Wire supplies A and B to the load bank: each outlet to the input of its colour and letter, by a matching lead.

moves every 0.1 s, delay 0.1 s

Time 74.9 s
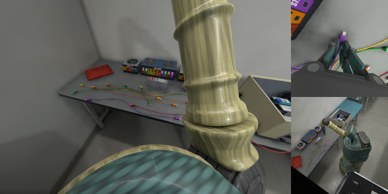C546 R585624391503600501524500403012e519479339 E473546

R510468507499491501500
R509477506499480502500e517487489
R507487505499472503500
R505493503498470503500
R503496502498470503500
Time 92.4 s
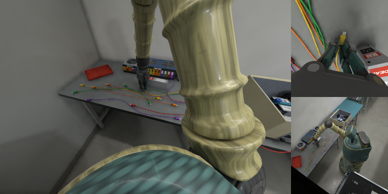C546 R497626395500600500583500556012e505472324 E473546

R500489501
R498477505500501500500
R496467511500502500500e495492483
R495469514500508500500e489496485
R495481514499517499500e483502492
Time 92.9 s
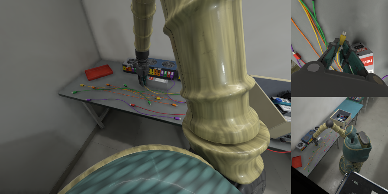C546 R496615399499600500585500553012e505469318 E473546

R496492512499519499500e482506497
R497498508500516500500e485506499
R499500505501514500500
R499500505501514500500
R499501508500515500500
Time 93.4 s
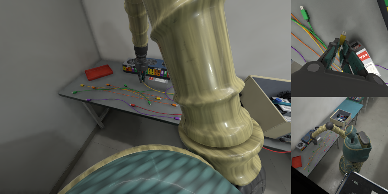C546 R494612404500600500597500525012e496472316 E473546

R500501511500516500500
R503501518500519500500
R506501528500523500500
R510503535500522500500
R513503536500517500500
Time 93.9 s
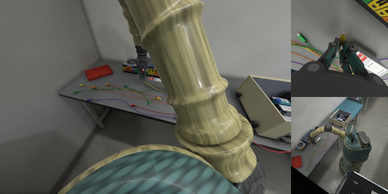C546 R496612415500600500599500489012e490478321 E473546

R517501529501512500500
R519500518501508499500e502509513
R522500507501505499500e505503508
R524500500e510497504
R523503497500501500500e512497504
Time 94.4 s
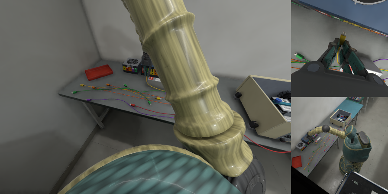C546 R507613425500600500596500471012e491484330 E473546

R518508497e509500506
R510511500e505503508
R505511502e502505508
R502507502e500504505
Re500501501
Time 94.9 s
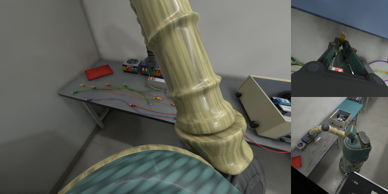C546 R514618425500600500596500470012e496484333 E473546

hold
hold
hold
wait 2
R499500502501500500500
R499499505502500500500
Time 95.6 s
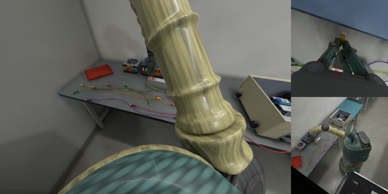C546 R514618425500600500596500470012e496484334 E473546

R501499506
R502499507
R502500507
R502500507
R502500507
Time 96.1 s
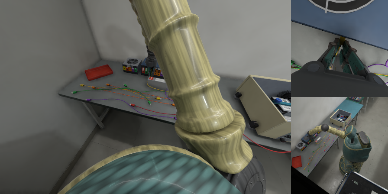C546 R514618429500600501596500470012e496485335 E473546

R502499507501500500500
R501499505
hold
hold
R500499500
R500499499
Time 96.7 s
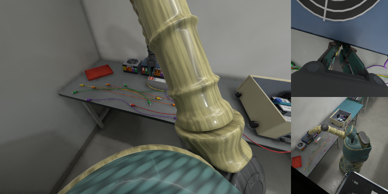C546 R515618430500600501595500470012e497486337 E473546

hold
hold
R499499499500500500516
hold
hold
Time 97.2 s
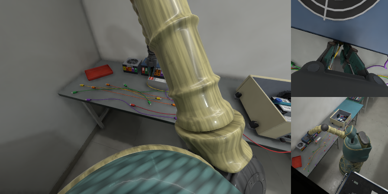C546 R515618430500600502596500471026e497486336 E473546

hold
R500496500
R499490500
R493482497
R482475492499500500500e486492481
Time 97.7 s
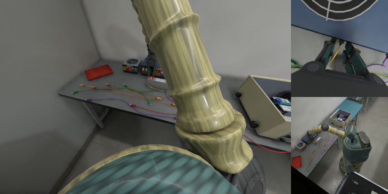C546 R514615430500600502596500471028e497485335 E473546

R472472487499496500500
R465475484500488500500
R469485485500479500500
R478498489499473500500
R482507491499469500500
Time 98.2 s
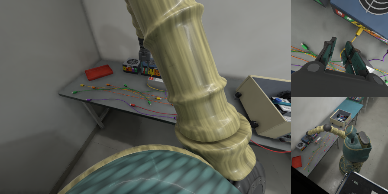C546 R499604424500600502600500493028e492479324 E473546

R479510489499469500500e510495500
R473509483499469500500e505496497
R465510479500469500500e503496495
R461512477500471501500e499497494
R458514475500475501500e493499494
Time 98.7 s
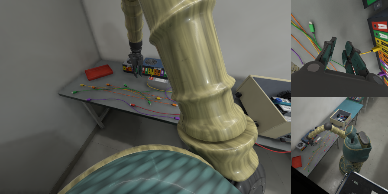C546 R484609415501600501587499550028e496476323 E473546

R460515475500482500500
R467515479500491500500
R476513486499497500500
R485508492
R492504495500500501500
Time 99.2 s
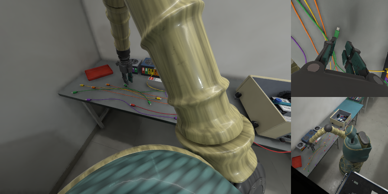C546 R466617405501600500573499569028e489477320 E473546

hold
hold
hold
hold
hold
R499504499500499500500
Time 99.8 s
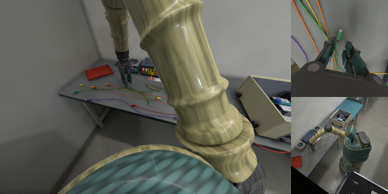C546 R465618404500600500573500568028e489478319 E473546

R497509498
R496515497500499500500
R497519496500499500500
R498516497
R499510499
